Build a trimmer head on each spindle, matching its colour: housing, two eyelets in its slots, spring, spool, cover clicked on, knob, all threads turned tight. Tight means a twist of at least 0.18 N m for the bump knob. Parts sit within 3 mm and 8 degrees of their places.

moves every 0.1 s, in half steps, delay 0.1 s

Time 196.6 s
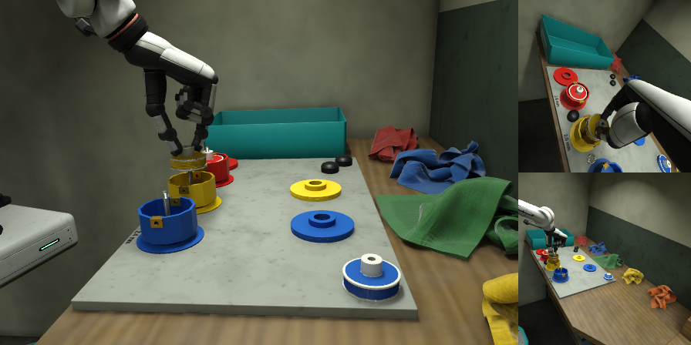C518 R465542426500600500583499555006t522548676i522587678m510564589r486561579l469559573e343451425

hold
hold
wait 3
R498504498
R498512498
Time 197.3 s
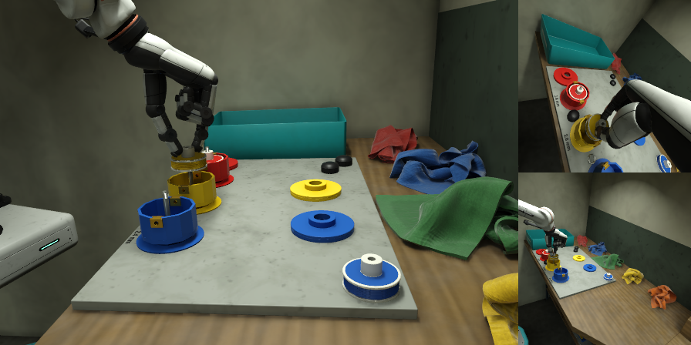C518 R465542426501600500583499555006t522548676i522587678m510564589r486561579l469559573e343451425

R500520498
R500524500
R498522500
R498516500
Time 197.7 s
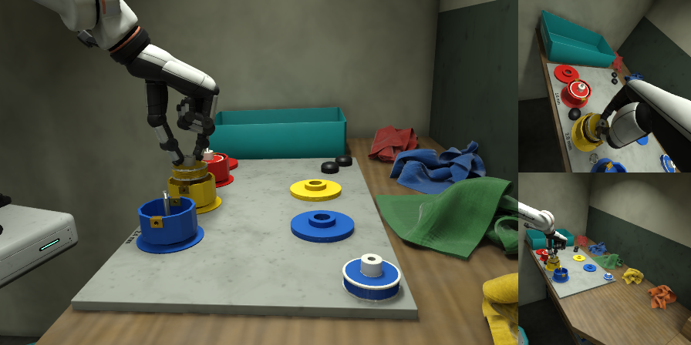C518 R465547425500600500583499555006t522548676i522587678m510564589r486561579l469559573e344451425

R498518498
R498522498
R498520498
R498514500
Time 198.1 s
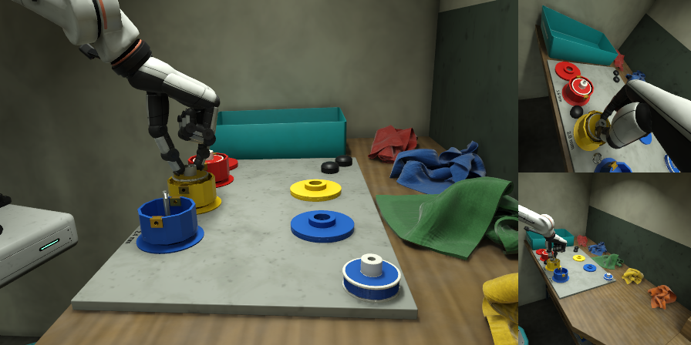C518 R465551425500600500583499555006t522548676i522587678m510564589r486561579l469559573e346451425

R500506500
R500502500
hold
hold
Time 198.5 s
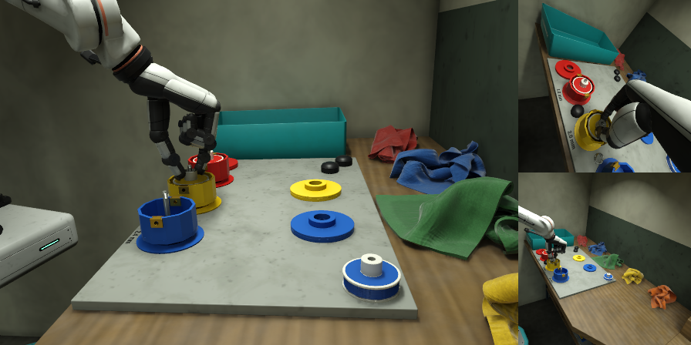C518 R465553425501600500583499555006t522548676i522587678m510564589r486561579l469559573e347451424

hold
Rt500506498i501494498
R498498498t501500500i500499500
Rt500499500i500501500
Rt500499500i500502500
Rt500498500i500502500
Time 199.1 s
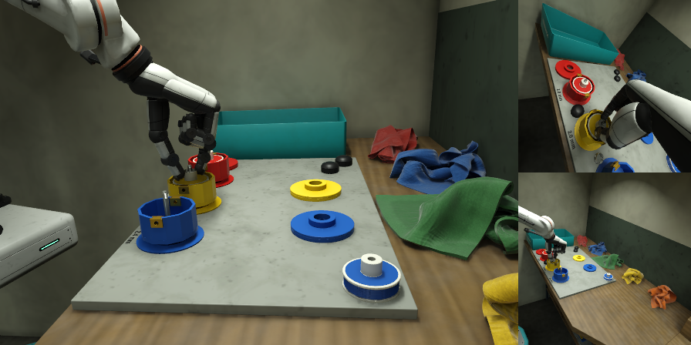C518 R465553425501600500583499555009t522546677i522589678m510564589r486561579l469559573e347451424

Rt500498500i500503500
Rt500491500i500508500m500499506r500497504l501498503
Ri500506500r500496505l501496505
Rm499499511r500497509l501497507
R498496500m499499510r500499506
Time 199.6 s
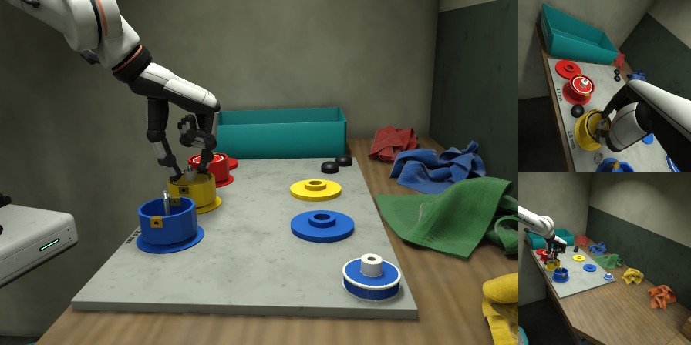C518 R465553425501600500583499555019t522539677i522596678m510563594r486558583l469557575e347451424

R498484500t500499500m500500503
R500472498i499500500m500500503r500500503l500500502
R499462496500512498500m500500503r500500503l500500502
R497462494500528500500m500500503r500500503l500500502
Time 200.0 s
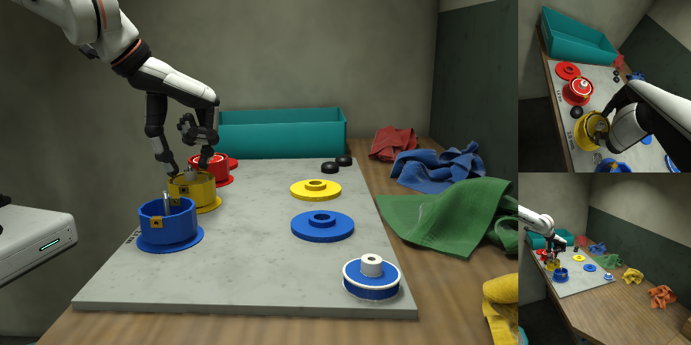C518 R465550425501600500583499555021t521537677i522597678m509562601r486557589l470556580e345451425

R495470493500538500500m500501503r500500503l501500503
R497482492500544500500
R497488492498544500500
R497490492498542500500
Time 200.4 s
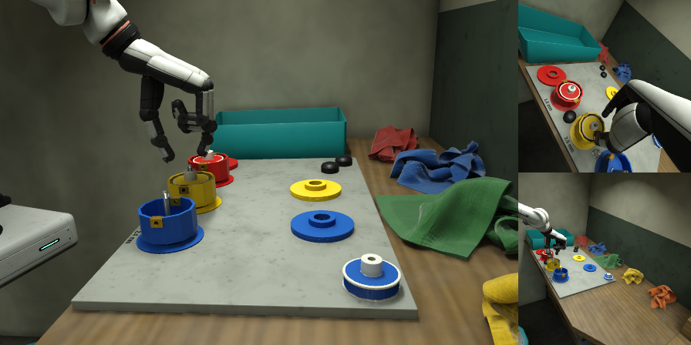C518 R464543424501600501595499531021t521537677i521597678m509562605r486557593l470555584e337451426

R497492492500538498500
R497496494500536500500
R497498494498536500500
R497496492498536500500
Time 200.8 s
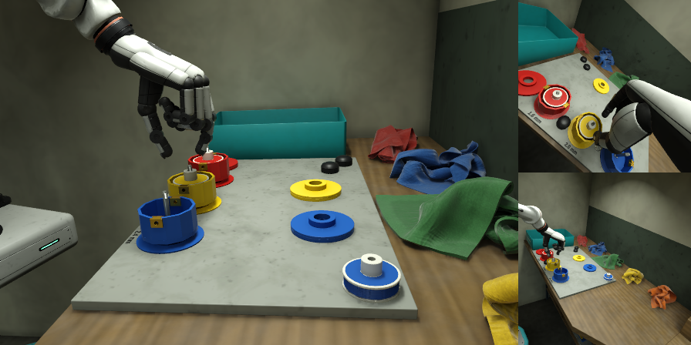C518 R464542423501600501600499501022t521537677i521597678m509562605r486557593l470555584e331452426

R497496492498538500500
R497498492498540500500
R497498492498544500500
R496498490498550500500
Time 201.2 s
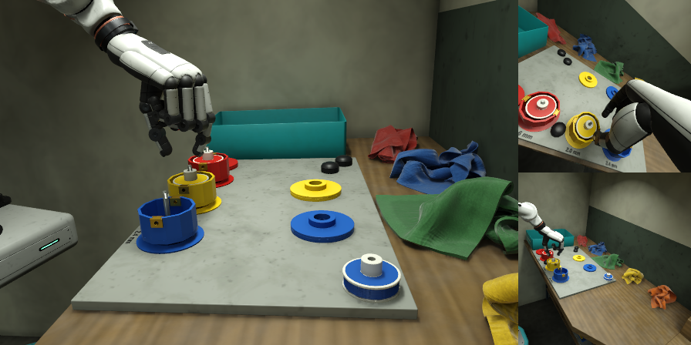C518 R463541421501600501596499472022t521537677i521597678m509562605r486557593l470555584e329452424

R496500488498558502500
R498500488498568502500
R498502486498574502500
R496502486498578502500
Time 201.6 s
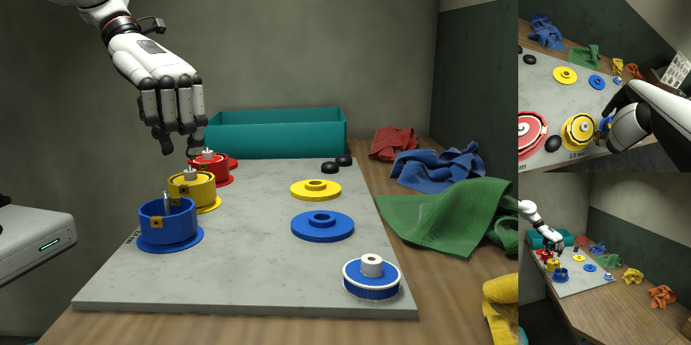C518 R463541419502600501575499434022t521537677i521597678m509562605r486557593l470555584e335452422

R496504486498578502500
R496506486498580502500
R494510485501580504500
R494510485501578504500
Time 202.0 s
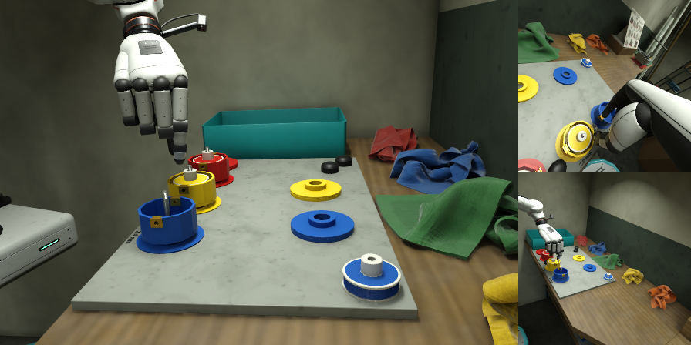C518 R462542416502600500524499403022t521537677i521597678m509562605r486557593l470555584e351451425

R496512486501580504500
R496512486501582504500
R494516487501580504500
R494516485500580502500
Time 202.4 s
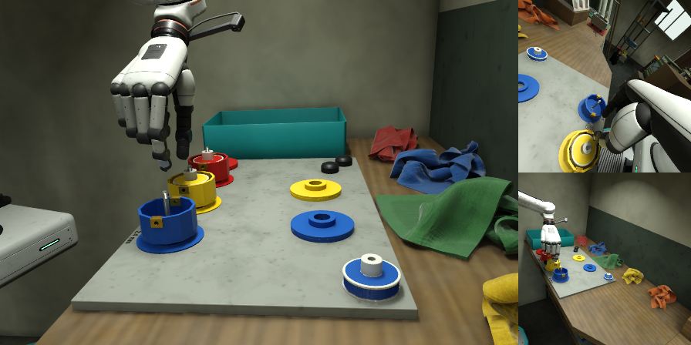C518 R462543413502600500465500406022t521537677i521597678m509562605r486557593l470555584e369453428

R494520485502580502500
R494522487503576504500
R494524489503570504500
R494526489502562502500
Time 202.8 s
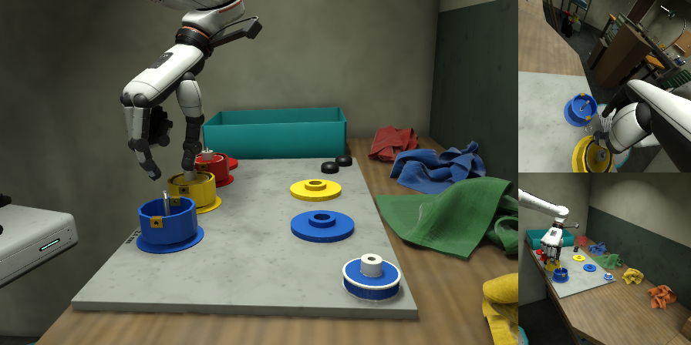C518 R461547410501600499418500442022t521537677i521597678m509562605r486557593l470555584e384459427

R495526493502544500500
R495526495502528500500
R497516496502514500500
R498506498
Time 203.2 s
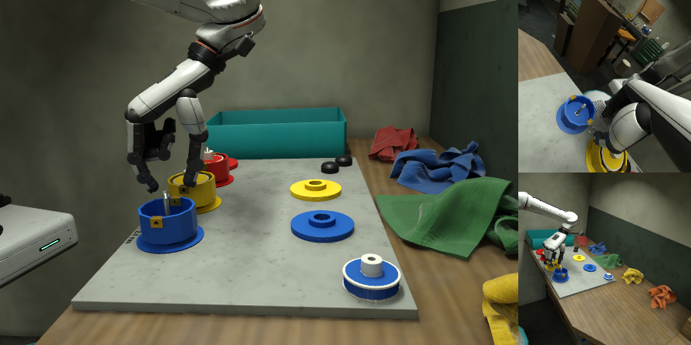C518 R460553408500600499403500475022t521537677i521597678m509562605r486557593l470555584e391462424

R496500501
R496500501
hold
hold
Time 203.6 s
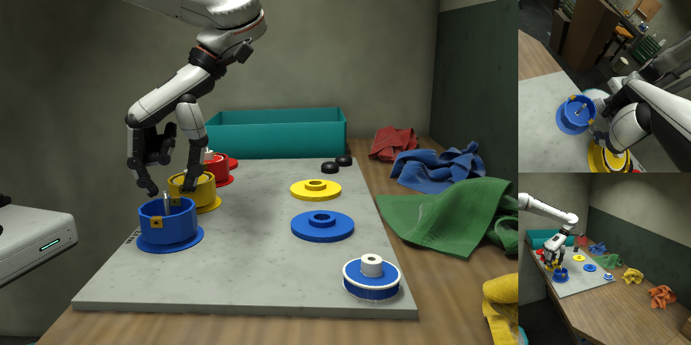C518 R460554408500600499403500476022t521537677i521597678m509562605r486557593l470555584e392462424

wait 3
R498504498
R498510498
R500518498
R500522498
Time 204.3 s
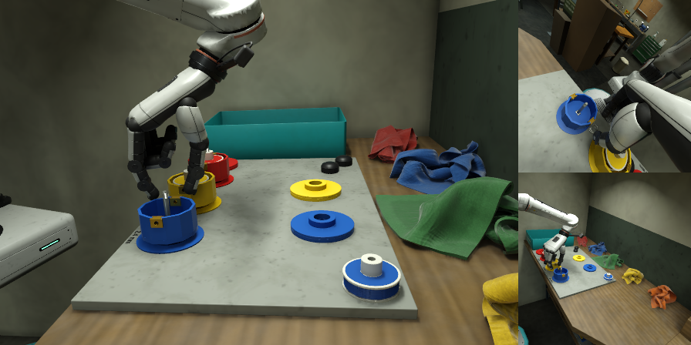C518 R460556408500600499403500476022t521537677i521597678m509562605r486557593l470555584e392463424

R498522498
R496520499
R498522498
R498522500
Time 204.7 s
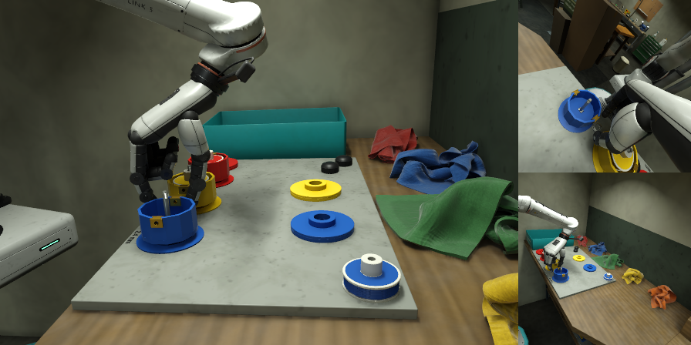C518 R460561408500600499403500476022t521537677i521597678m509562605r486557593l470555584e393464423

R498518500
R498512498t500503500i500497500
R498506498t500505500i500495500
Ri500495500
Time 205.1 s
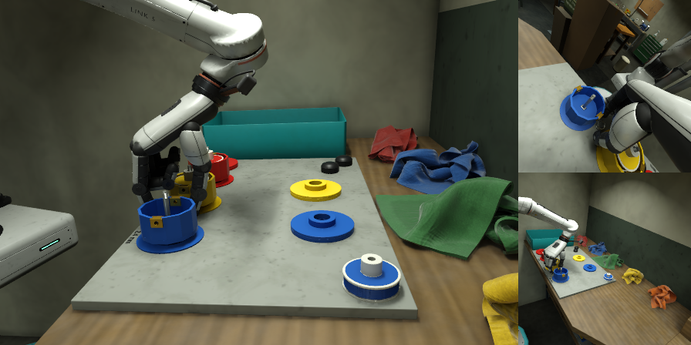C518 R460565408500600499403500476020t521538677i521596678m509562605r486557593l470555584e395464423

Rt500504500i500495500
Rt500504500i500495500
R498500498t500504500i501495500
Rt500504500i501494500
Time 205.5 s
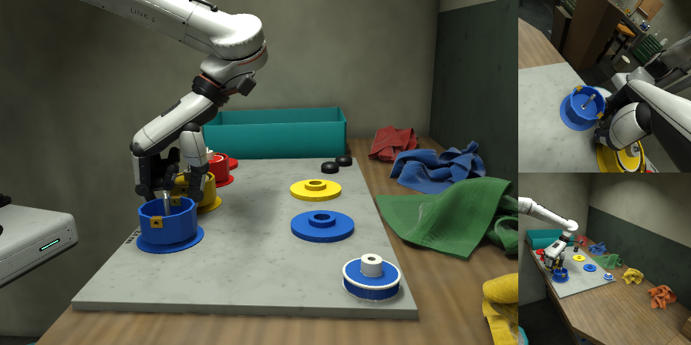C518 R460565408500600499403500476011t522544677i522590678m509562606r486557593l470555584e395464423

Rt500504500i501494500
R498498500t499500500i500499500
Rt500504499i500496499m500500499r500500499l500500499
Rt500506498i500494498m500499495r500500496l500500496
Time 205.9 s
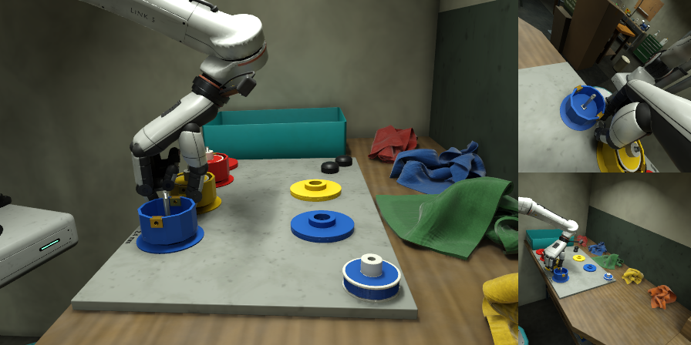C518 R460565408500600499403500476008t521545677i522586679m509562606r486557593l470555584e395464423

Rl501500496
Rt501507498i501493498m500500495r500500496l501501496
R498496498m500500495r500500496l501501496
R498486498r499500496
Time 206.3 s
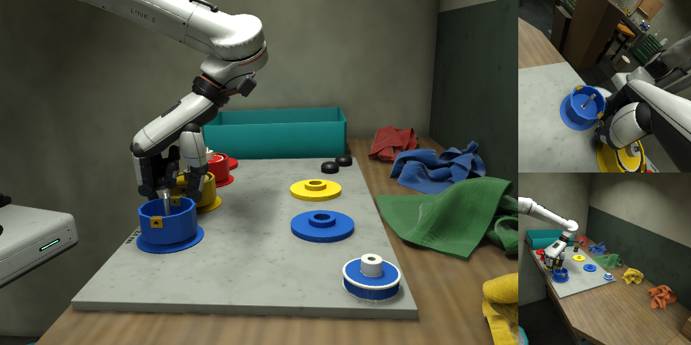C518 R460566408500600500403500476006t521546676i522586678m509562600r486557589l470556580e395465423

R498470498m500500496r499501496l500501497
R498450498m500500496r500501496l500501497
R497436492
R498428476m500501496r500502498l500501498
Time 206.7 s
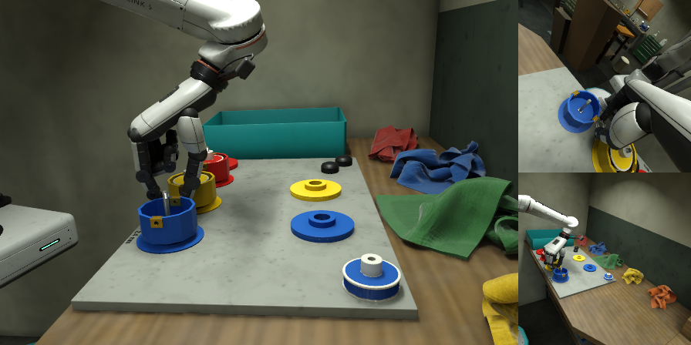C518 R460558408501600500403501476006t521546676i522586678m509562595r486558584l470557575e393463423

R500432460
R502448447
R503468439r499501499
R502486447
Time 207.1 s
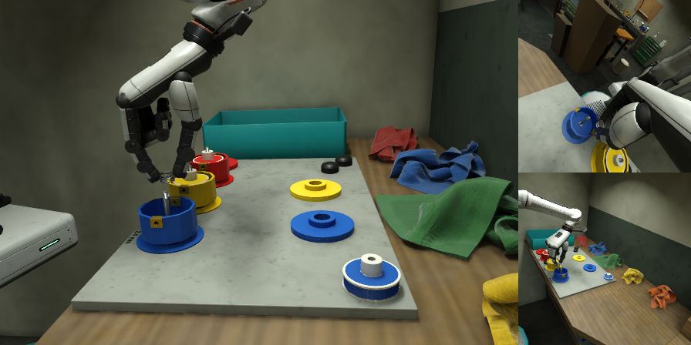C518 R461544397501600500403501476007t521546676i522586678m510563592r486560582l469558574e390462420

R500496464
R499500480
R499502492
hold
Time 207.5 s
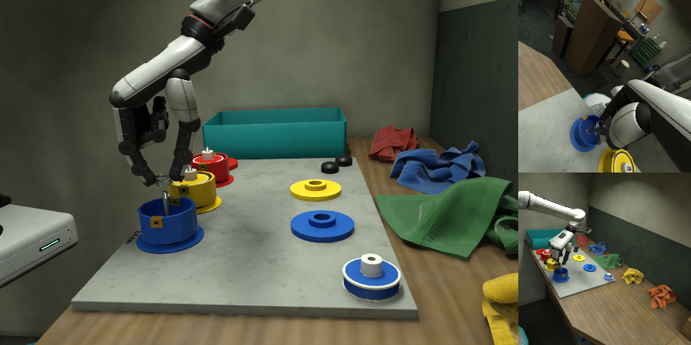C518 R461544392500600500403500476007t522546676i522586678m510563592r485560582l469558574e391463419

hold
R498498498
hold
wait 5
R496504501
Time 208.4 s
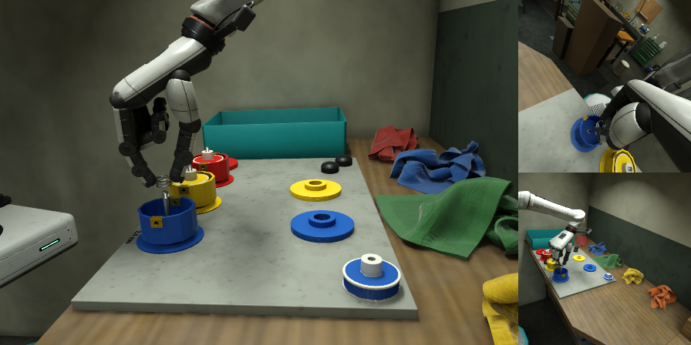C518 R461544391500600499403500476007t522546676i522586678m510563592r485560582l469558574e391463419

R496512501
R498520500
R498526498
R498526498
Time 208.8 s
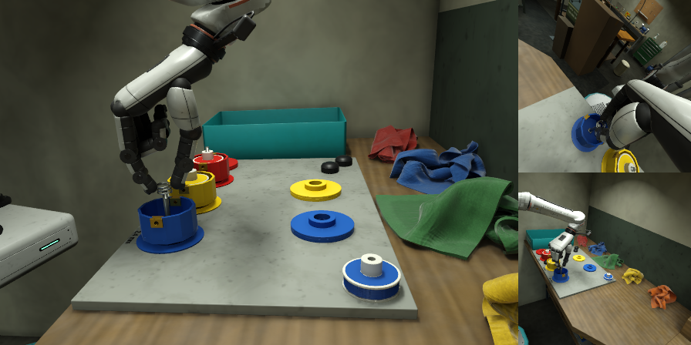C518 R461548392500600499403500476007t522546676i522586678m510563592r485560582l469558574e392463419

R498524500
R498524500
R498526500
R498520498
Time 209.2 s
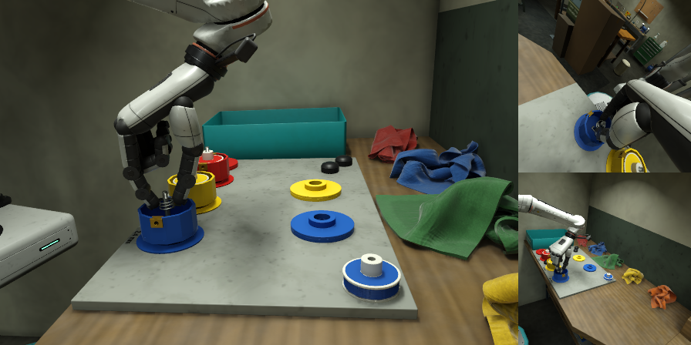C518 R461555392500600499403500476007t522546676i522586678m510563592r485560582l469558574e394464418

R496514499
R496506499
R498502500
hold
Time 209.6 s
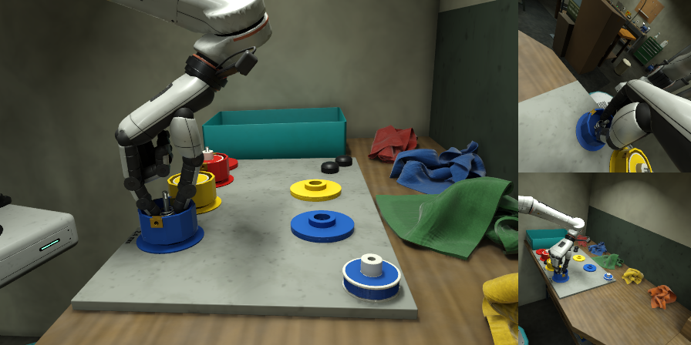C518 R461557392500600499403500476007t522546676i522586678m510563592r485560582l469558574e394464418

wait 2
Rt500503499i500496499
Rt500499500i500499500
Ri500501500
Rt500499500i500502500
Rt500498500i500503500
hold
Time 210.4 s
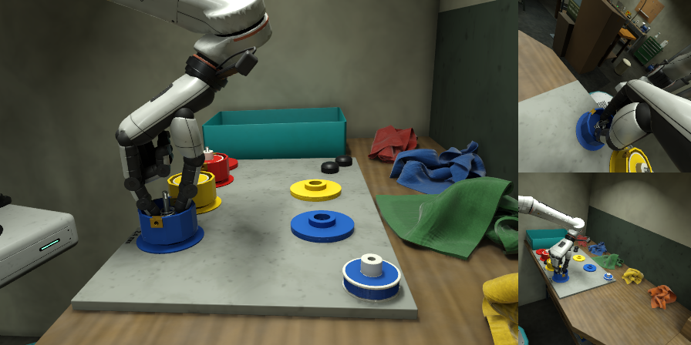C518 R461557392500600499403500476009t521544676i522587678m510563592r485560582l469558574e394464418

Ri499503500m500500501r500499501l500500501
Rm500500503r500497504l501498505
R498494498m500496507r501496505l500499505
R498484498m499497507r500499508l500500505
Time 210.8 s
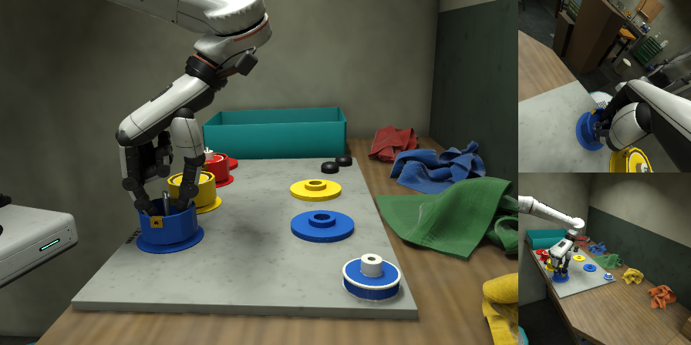C518 R461557392500600499403500476013t521543676i521590678m510563594r486558585l469557577e394464418

R498470498500498500500t500498500i500502499m499498506r500500506l500500504
R505450495500494500500t500494500i500505499r500501505
R517438489500488500500i500505500m500500503r500500503l501500502
R542448473500470500500m500500503r500500502l501500502
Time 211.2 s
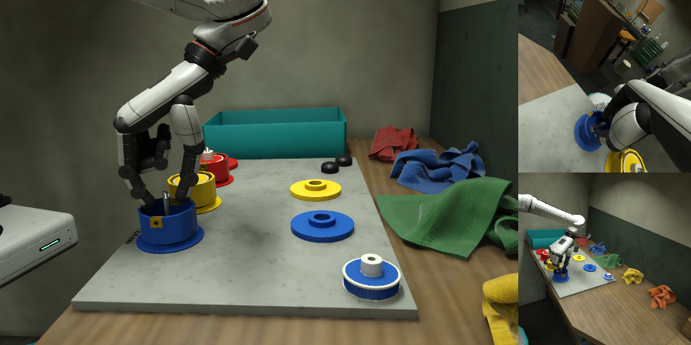C518 R462549391501600500404500473016t521539676i522594678m509560601r486557592l469557582e393463419

R569466459500454500500m500501503l501499502
R582480453500446500500r500500501
R585490450498442498500m500501502
R585496448498442498500m500501502l500499501
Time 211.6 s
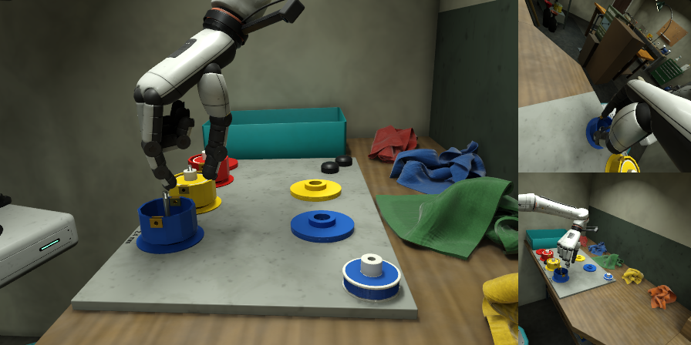C518 R475542384500600501416500446020t521537676i522597678m509561604r486557594l470556584e399467418

R585500448498442498500
R587504448497440496500
R587506448499440496500
R585508450499442496500
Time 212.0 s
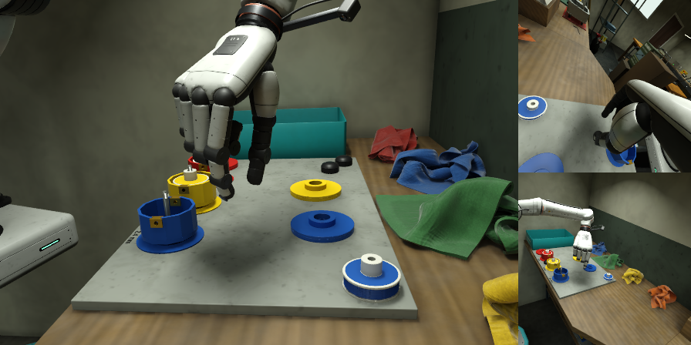C518 R494542373499600500446499416021t521537676i522597678m509561605r486557594l469555585e406473417

R585512450499444494500
R583514451499444494500
R581516449499444494500
R576518454499448494500
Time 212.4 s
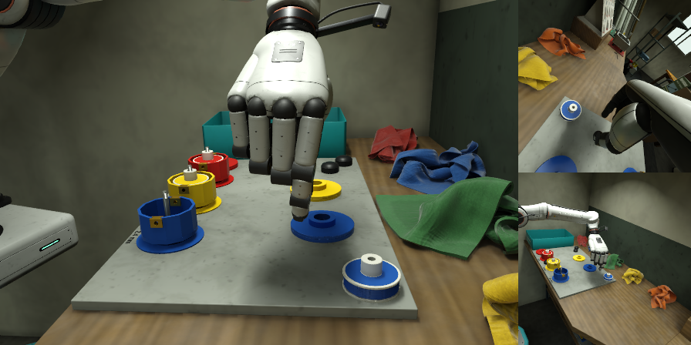C518 R513545362498600501486500401021t521537676i522597678m509561605r486557594l469555585e411479413

R565520462499456494500
R546518473499468494500
R531516479499480494500
R515510490499490494500
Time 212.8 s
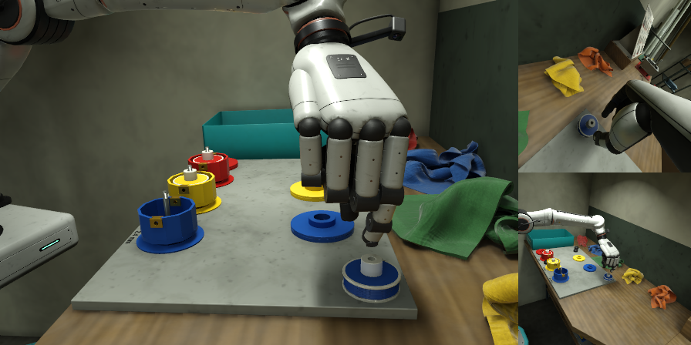C518 R527550354498600501519501402021t521537676i522597678m509561605r486557594l469555585e416485409

R506506497
hold
hold
hold
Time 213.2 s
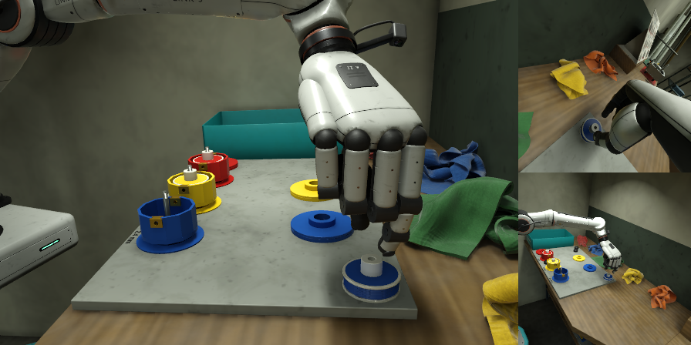C518 R529551353500600500523500403021t521537676i522597678m509561605r486557594l469555585e416485408

hold
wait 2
R498504500
R498510500
R498518500
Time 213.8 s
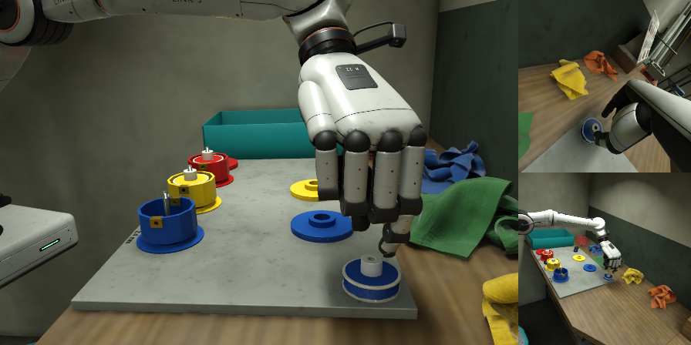C518 R529552353501600500523500403021t521537676i522597678m509561605r486557594l469555585e415485408

R498522500
R498524500
R498524500
R498518498
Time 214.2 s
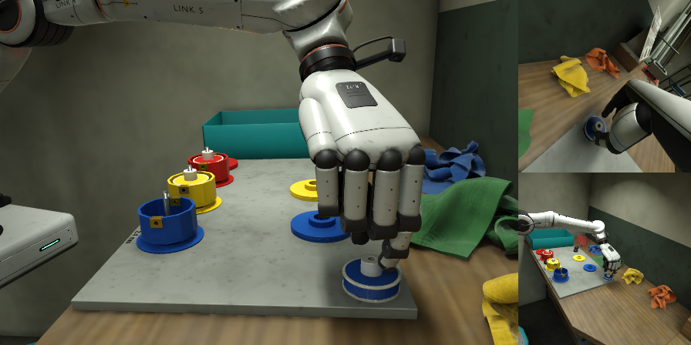C518 R529557353500600500523500403021t521537676i522597678m509561605r486557594l469555585e416485408

R498512498t500502500i499496500
R496506499500498500500t500504500i500494500
Rt500504500i500493499
R498498500t500504500i500493499
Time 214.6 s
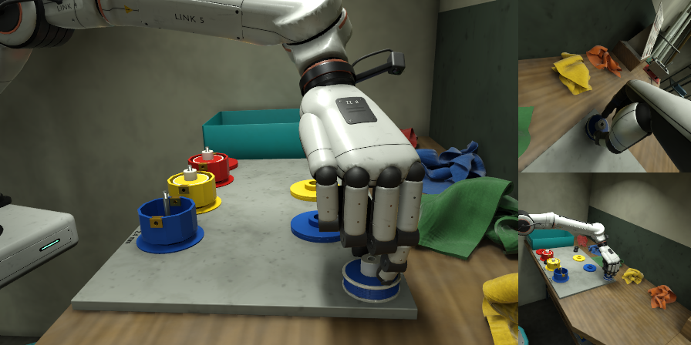C518 R529560353500600500524500403018t521538676i521594679m509561605r486557594l469555585e416485408

R498498500500502498500t500504500i500494500
Rt500504500
R498498500500500500500t500504500i500496500
Rt500504500i501494500
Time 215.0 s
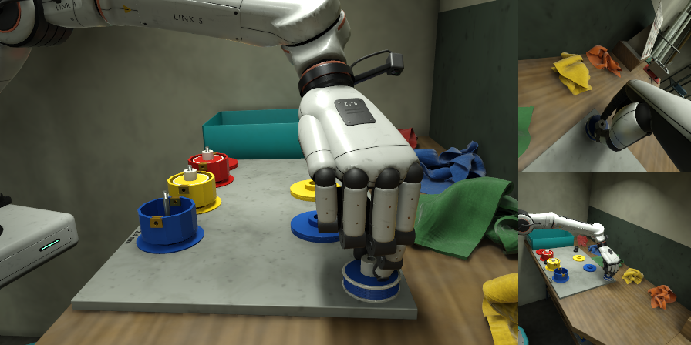C518 R529560353501600500523500403009t521543676i522587678m509561605r486557594l469555585e416485408

Rt500502499i501496499r500500499
Rt500507498i501492497m500500496r500501497l501501497
Rt501512496i502488495m500499495r500500496l501501496
Rr500500496
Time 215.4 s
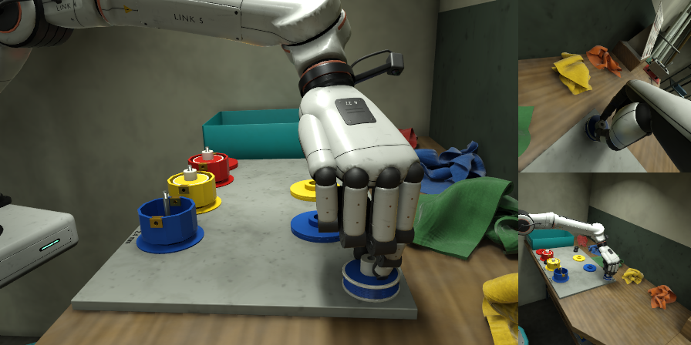C518 R529560353501600500524500403008t521544676i522585678m509562605r486557593l470555584e416485408

Rt501513497i502489497m500500495r500500496l501501496
R498494498t501512497m500500495r500500496
R496484501r500501496l501501497
R492472503m500500496r500501496l500501497
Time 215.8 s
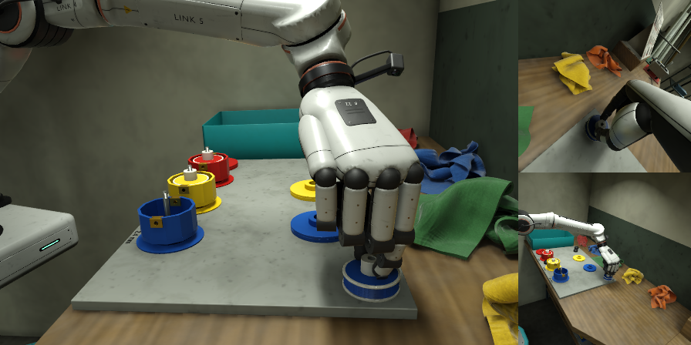C518 R529560353501600500524500403006t521545676i523584678m509561598r486557588l470557579e416485408

R477460512m500500496r500501496l500501497
R461452520
R442450531m500500496r499501496l500501497
R427454540
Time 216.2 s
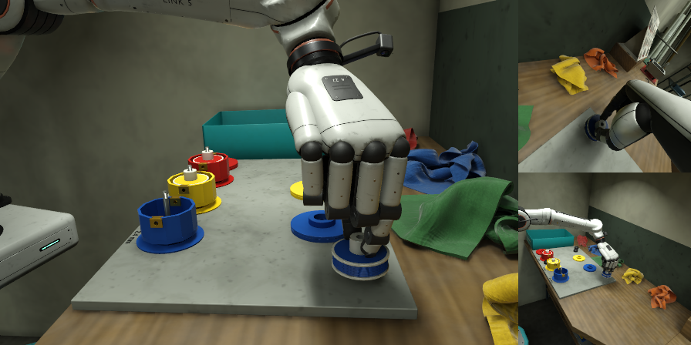C518 R523551356501600500524500403006t521545676i523584678m509561593r486558583l470558575e407475411

R420460543m500501497r499502498l500501498
R418466543
R418472545m500502498r500502499
R418476545
